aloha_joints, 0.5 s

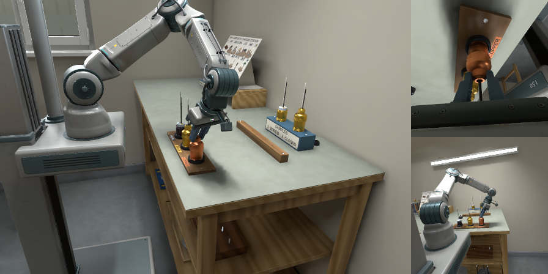R joints -13 52 -66 113 52 87 -12, 401 -161 99, -18 47 -86, -93 -37 0, 24. Torso joints 551. Base. Camera 215 -931 432, 25 89 -39, 97 -26 2
[-0.219, 0.909, -1.151, 1.968, 0.899, 1.524, -0.212, 0.22, 0.551, 0.000, 0.000, 0.000]

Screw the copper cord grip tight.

[-0.210, 0.904, -1.208, 2.109, 1.126, 1.511, 0.061, 0.13, 0.550, 0.000, 0.000, 0.000]
